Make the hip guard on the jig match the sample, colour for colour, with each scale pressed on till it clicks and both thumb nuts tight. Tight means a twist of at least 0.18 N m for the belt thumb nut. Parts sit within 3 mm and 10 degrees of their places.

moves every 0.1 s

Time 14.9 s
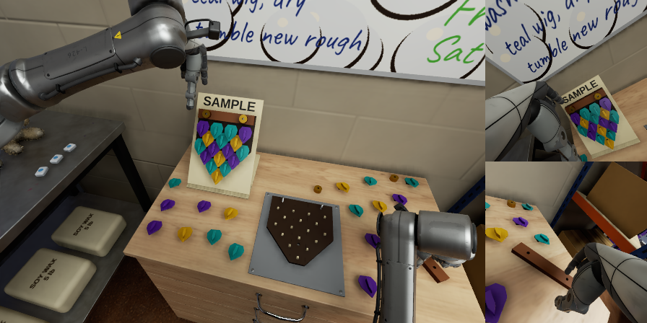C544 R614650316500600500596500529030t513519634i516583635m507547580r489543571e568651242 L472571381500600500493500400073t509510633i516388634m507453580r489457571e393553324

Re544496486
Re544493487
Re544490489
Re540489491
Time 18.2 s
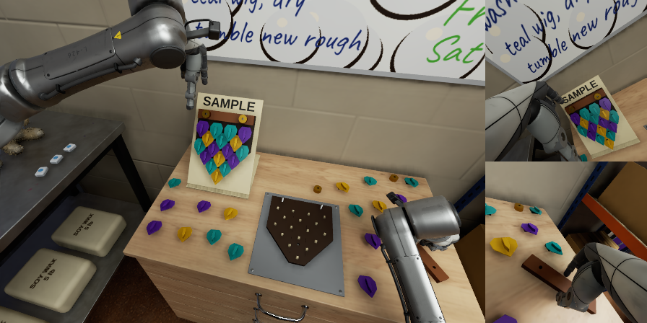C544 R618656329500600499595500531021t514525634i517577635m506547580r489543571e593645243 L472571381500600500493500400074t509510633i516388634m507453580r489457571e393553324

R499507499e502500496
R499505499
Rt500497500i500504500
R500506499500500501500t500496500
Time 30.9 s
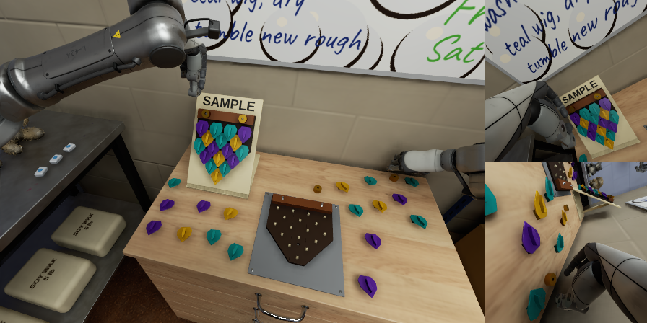C544 R633650394512581557402500521025t514522634i517579636m507547580r489544571e632555296 L472571381500600500493500400005t517465622i519434624m507453580r489456571e392553324

hold
R499499498
hold
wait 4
R498498499 L498500499
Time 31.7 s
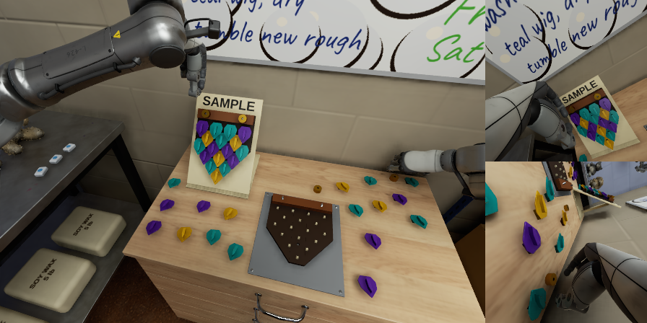C544 R633650394513581557402500521025t514522634i517579636m507547580r489544571e632555296 L472571381500600500493500400005t517465622i519434624m507453580r489456571e392553324

hold
L498499499
hold
hold
R498501497t500502500i499497499
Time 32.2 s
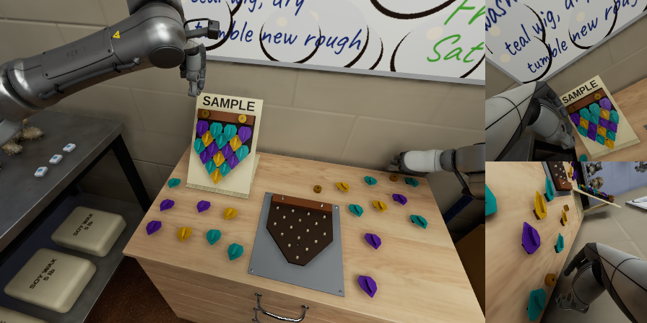C544 R632650394513581557402500521025t514522634i517579636m507547580r489544571e632555296 L471571381500600500493500400005t517465622i519434624m507453580r489456571e392553324

R497505495t500503500i500495499e501509497
R497508494t501509499i501489498m500500498r500500498e502513497
R498509495t500501500i500500501m500500501r499500500e500514499
R498510497t500505499i500496499m500501500r500500499e498515500
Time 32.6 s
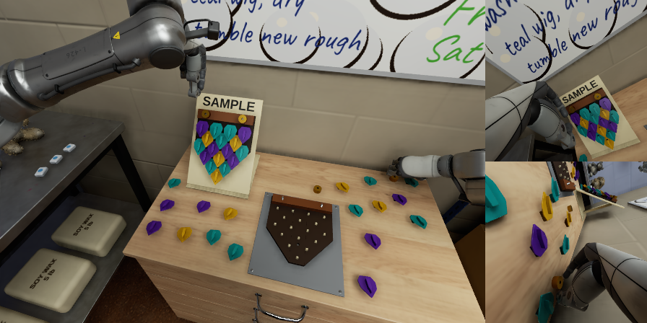C544 R632655393513581557402500521016t515527634i517574635m507546579r489543571e633559294 L471571381500600500493500400005t517465622i519434624m507453580r489456571e392553324

R498510499t499497501i499505501m500501502r500500501
R499507499
R499503498
R499500498e499507499
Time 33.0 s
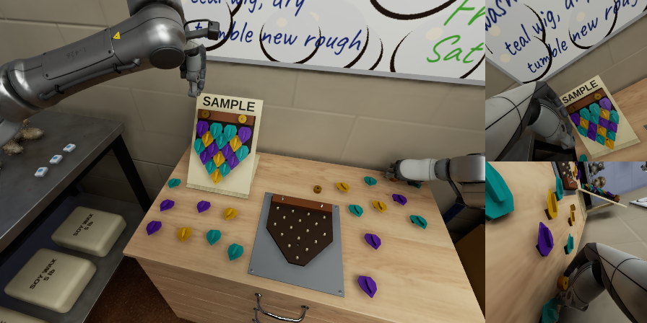C544 R632658393512581557402500521020t514525634i516576635m507547580r489544571e633562294 L471571381500600500493500400005t517465622i519434624m507453580r489456571e392553324

hold
hold
R499500499
Rt501504500i501498500
R499499499t501507500i500495500
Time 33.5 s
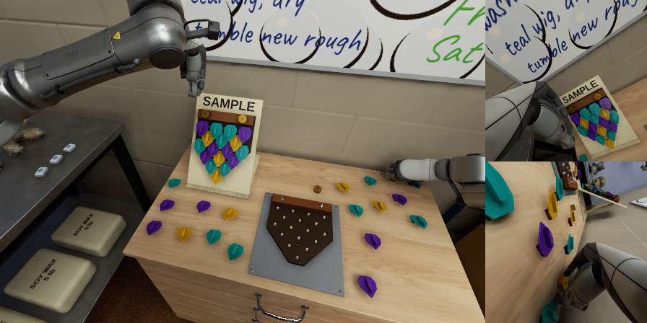C544 R632658393512581558402500521019t515527635i516576635m507547580r489544571e634563293 L471571381500600500493500400005t517465622i519434624m507453580r489456571e392553324

R499498499
Rt501506500i500494500
Ri501494500
Rt500505499i501494499m500500499
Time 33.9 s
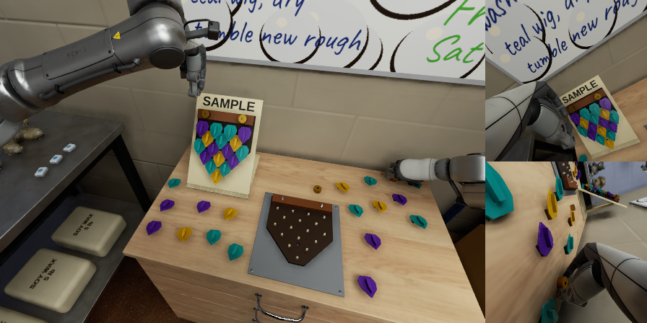C544 R632657393512581557402500521011t515532635i516571636m507547580r489544571e634563293 L471571381500600500493500400005t517465622i519434624m507453580r489456571e392553324

Rt501509497i502491497m500500496r500500497
R499498499t501507498i501492498
R499496499t501508498i501492498m500500496r500500497
R499490499t501510498i501491498m500500497r500500497
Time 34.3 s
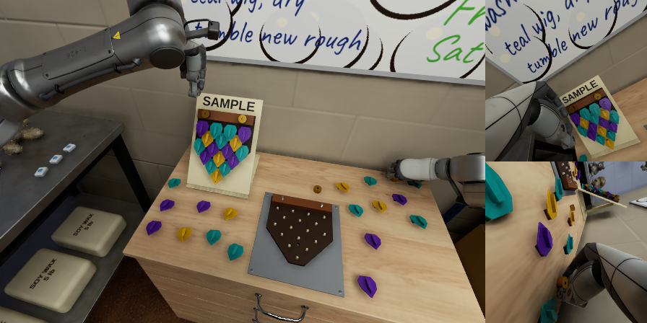C544 R632657392513581557402500521010t516533634i517570635m507548576r489544568e634562293 L471571381500600500493500400005t517465622i519434624m507453580r489456571e392553323

R498482498t501510498i501490498m500500497r500500497
R493471496t501510498m500500497r500500497
R486465492t501509498m500500497r500501497
R470472486500501500500t501509498i501491498m500500497r500501497
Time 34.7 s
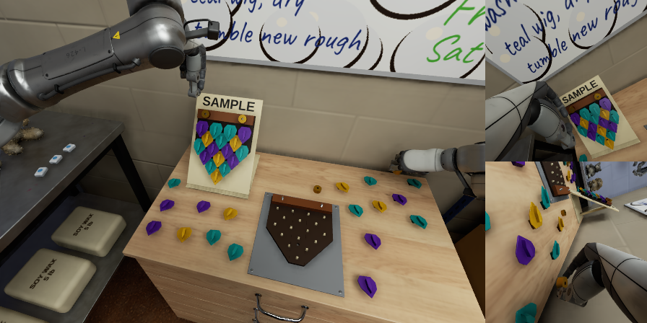C544 R628645390513581558402500522009t516533635i517570636m507548572r489544564e637553289 L471571381500600500493500400005t517465622i519434624m507453580r489456571e392553323

R456485479t501507498i501493498m500500497
R449493477500501500500t501505499i501495499m500500499r500501499
R448497476m500500501r500501501
R448498476500500501500i500495499r500500502
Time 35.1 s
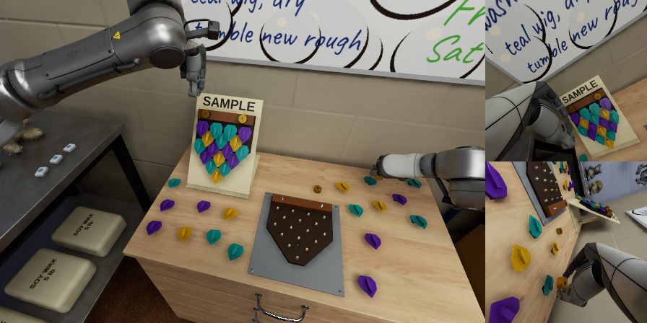C544 R606642380515581557403501524010t516533635i517570636m507548571r489545563e643549280 L471571381500600500493500400005t517465622i519434624m507453580r489456571e392553324

R449498476m500500502
R448498475500501501500
R448498475
R449498476t501505499m499500501r500500501
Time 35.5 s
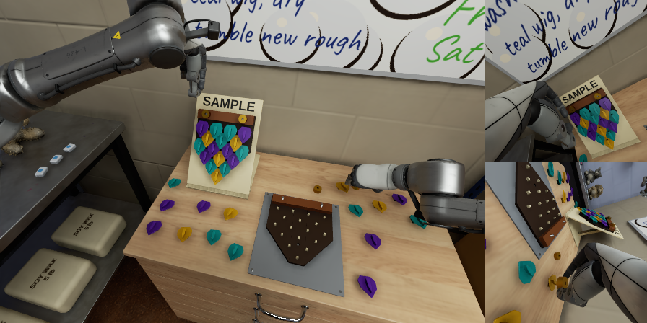C544 R584642369515581557403500525010t516533635i516570636m507548572r489545565e647560273 L471571381500600500493500400005t517465622i519434624m507453580r489456571e392553324

R450498477500501500500t501504499i501496499m499500502
R451499478r500500502
R454500479t501503499m500500502
R463504482501500501500t501505499i500495499
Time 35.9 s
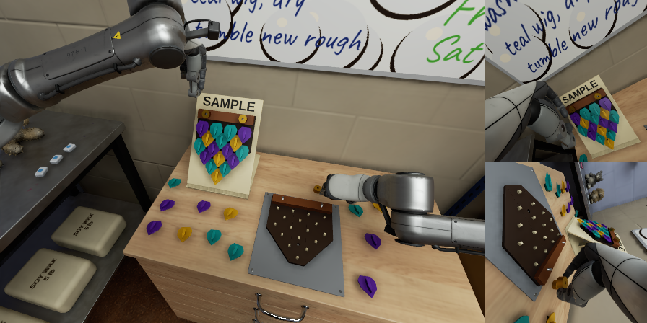C544 R563642360516581557403500526010t516533634i517571636m507547574r489545566e645571274 L471571381500600500493500400005t517465622i519434624m507453580r489456571e392553324

R474508487i500494499
R486510493r500500499
R495509497i501494498m500500499
R499505499
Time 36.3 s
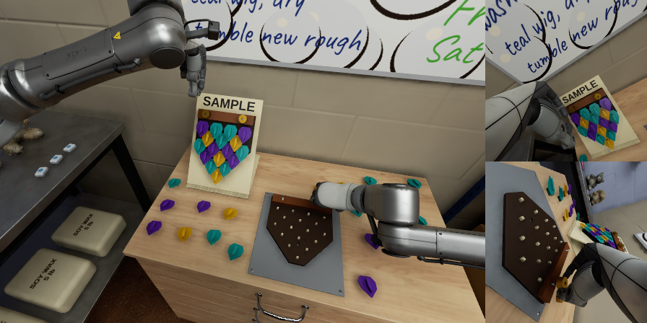C544 R558646357515581557404499526010t516533635i516570636m507547574r489545566e643579274 L471571381500600500493500400005t517465622i519434624m507453580r489456571e392553324

hold
hold
Rt501507498i500494499m500500499r500500499
Rt501508498i500493499m500500498
